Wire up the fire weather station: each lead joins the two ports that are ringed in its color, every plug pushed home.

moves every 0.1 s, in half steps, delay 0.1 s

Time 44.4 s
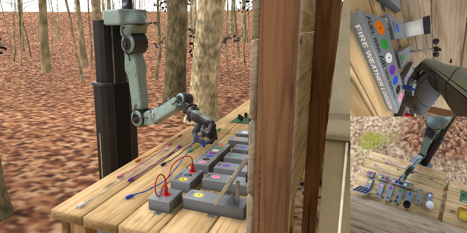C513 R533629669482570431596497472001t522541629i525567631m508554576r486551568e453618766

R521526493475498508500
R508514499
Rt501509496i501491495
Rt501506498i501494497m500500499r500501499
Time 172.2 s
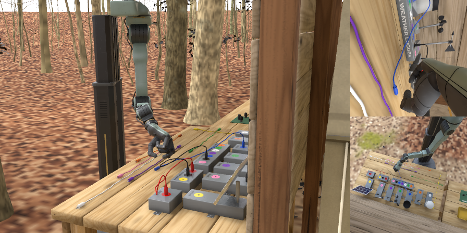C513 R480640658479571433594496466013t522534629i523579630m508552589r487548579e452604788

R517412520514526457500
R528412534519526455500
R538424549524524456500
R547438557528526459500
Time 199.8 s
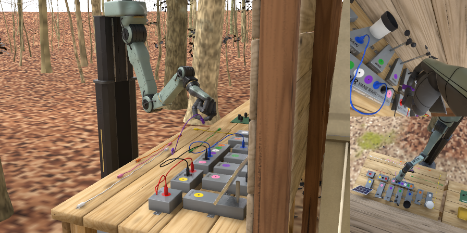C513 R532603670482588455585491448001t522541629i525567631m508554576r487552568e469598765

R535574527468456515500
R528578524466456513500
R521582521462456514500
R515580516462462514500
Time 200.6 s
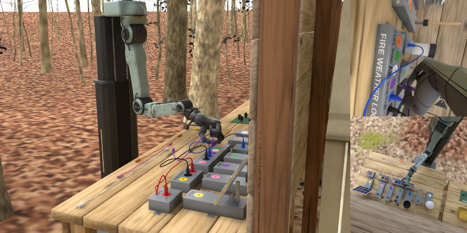C513 R544632677504554416600502506001t522541629i525567631m508554576r487552568e454605784

Rt501507497i501493496m500500499
R500502500t501504498i500495497
hold
R500506500502500498500
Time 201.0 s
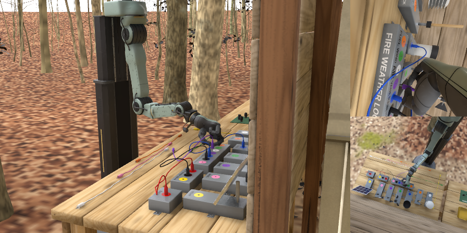C513 R544633677505553415600503507001t522540629i525567631m508554575r487552567e454605785

R500510500501500496500m500500501
R500512500
R500510500
R500508500
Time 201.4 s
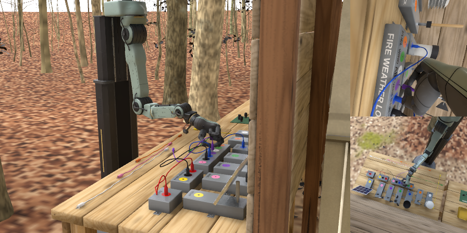C513 R544635677506553416600501507001t523540629i525567631m508554576r487552567e454605785

R500508500
R500506500
hold
hold
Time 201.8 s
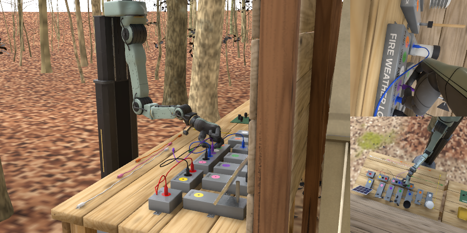C513 R544636677506553415600501507002t523540629i525567631m508554576r487552567e454605785

R500504500513502490500t500506498i501494497r500499501
R498504498525502478500t501510496i502491495m500499501r500499502
R497504496529502475500t502515493i503487492
R499506496525502478500t503518491i504484489
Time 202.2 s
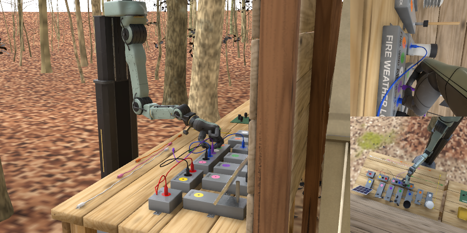C513 R544637677508558419600495506001t522540629i525567631m508554576r487551567e453605784

R500506498516500485500t503520489i502481487m500500499r500500499
R500508500t505522488i503479485
R502512500t505524486i505477483r500501499
R502516502t505525486i505476482
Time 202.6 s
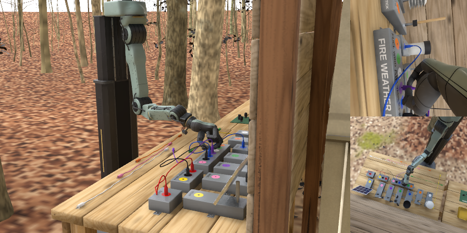C513 R543638677516567428598480504000t521541629i525568632m508554576r487551568e453605783

R502522500
R502524500
R502524500
R500526500
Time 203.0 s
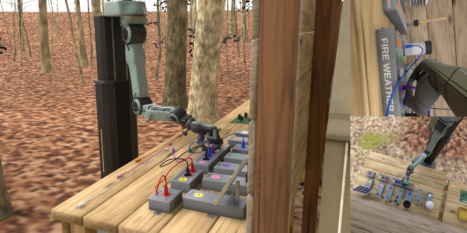C513 R544640677516567428598480504000t520542628i525568632m508554576r487552567e453605783

hold
hold
R500514500502500500500t505520490i504479486
R500504500t502508497i502491496
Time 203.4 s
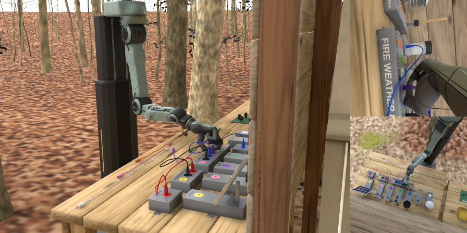C513 R544640677517567427598480504000t519542627i525568632m508554576r487552567e453605783

R500502500500500500500t500499500i499500500
R500502502500500500500t500500499i499500500
R500496510506500501500
R497484519512500500500t500499500i500501500
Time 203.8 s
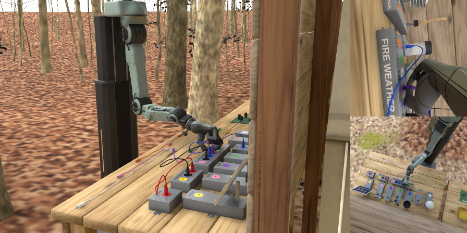C513 R544640677517567428598480504001t519541628i524568632m508554576r487552567e453605783

R495472533518500501500t500497500i500503499
R496462549523500503500t501493501i500508499m500499504r500498504
R496454563520500501500t502491502i499510499m500500507r500499506
R494446568516500501500t502489502i499511499m500500507r500499506
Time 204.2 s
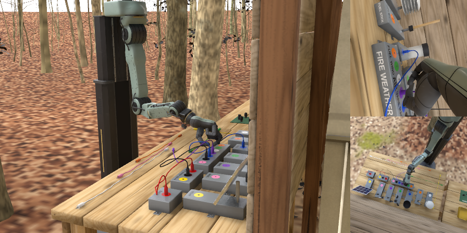C513 R543635685516576437598480501005t520538627i524572631m508553577r487551569e452605785

R493432548523498503500t501489501i498510499m500500507r500499506
R493420523535498503500t500489503i499510499m500499506r500498505
R486416516541496502500t497489509i498510504m500500505r500498504
R475420520543496503500t496490514i497509510r500499503
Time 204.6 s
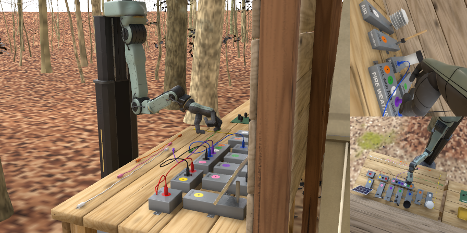C513 R541621696516586452598481498026t521524630i522586630m508552587r487549577e453605784

R459442533547496505500t500501504i501494499
R441478548551496504500t503512490i502488495
R431516553551494504500i502491494
R430546547553494504500t501507492i501494498
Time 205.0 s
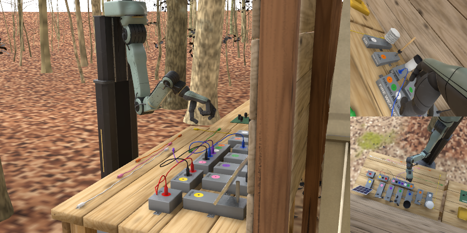C513 R535610703516597479598483496032t520519639i522587634m508553589r487548580e457603774

R437566540553496504500t500504498
R443578535553496504500t500504499i500498500
R446584533551494504500t501500500i500499500
R452586528549494504500t501502499i501497499m500500497r500501497
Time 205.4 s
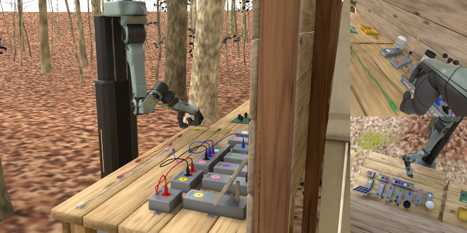C513 R519623717514596523599487493016t522531629i523579630m508553589r487548580e452604775

R459580523545496505500t500501500i500499500m500499500r500501500
R470566515535498505500t500501500m500500501r500500501
R483544509521498503500t500501500i500502500m500500502
R495520505i500501500
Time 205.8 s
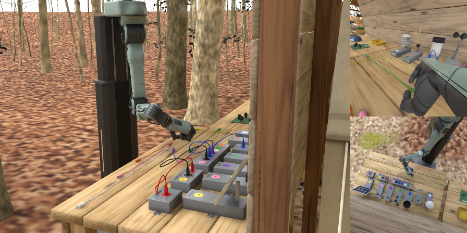C513 R510639723512583554599491493013t522533629i523578630m508552589r487549579e450603773

hold
hold
R496484490496498501500t500499500i500501500
R489474479492494499500
